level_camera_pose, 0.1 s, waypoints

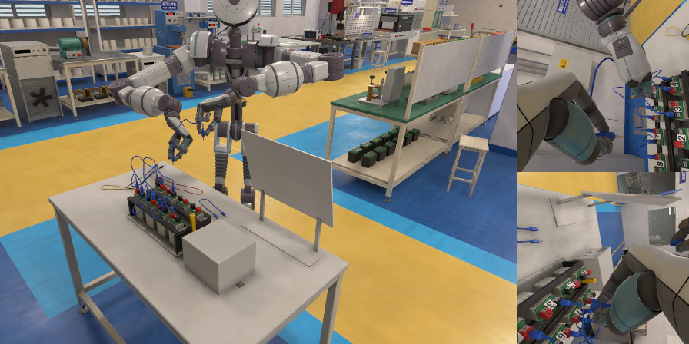R -345 632 1424, -31 72 -62, 90 0 -44, 0, tips 21 45 153, 24 71 155, 9 55 79. L -208 496 1385, -23 75 -62, 97 16 -16, 0, tips 21 -43 153, 25 -70 155, 9 -56 78. Base. Camera 920, 1 44 90, 100 -3 0
R414658606469572438590500456000t500500500i500500500m500500500 L448624596477575438597516484000t500500500i500500500m500500500 B500500500

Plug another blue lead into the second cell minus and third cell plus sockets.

R409674600465574442579489439000t502512496i502487496 L448636595473575439596517478000t502488497i502512496
